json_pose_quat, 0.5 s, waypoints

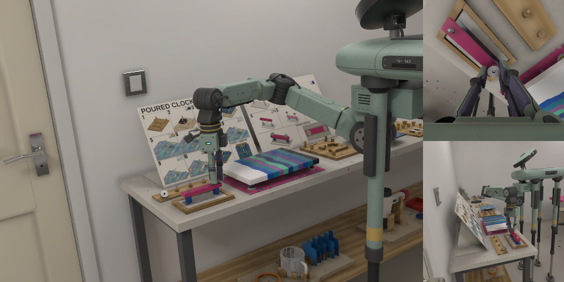R 454 455 70, 0 1 -100, 71 -71 -1, 23. Base. Camera -660 1100 539, 83 -48 -26, -52 -85 -9
{"arm": {"position": [0.454, 0.455, 0.070], "rotation": [0.003, -0.924, -0.381, 0.000], "gripper": 0.023}, "base": [0.000, 0.000, 0.000]}

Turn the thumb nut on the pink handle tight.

{"arm": {"position": [0.454, 0.455, 0.068], "rotation": [-0.001, -0.988, 0.153, 0.000], "gripper": 0.020}}
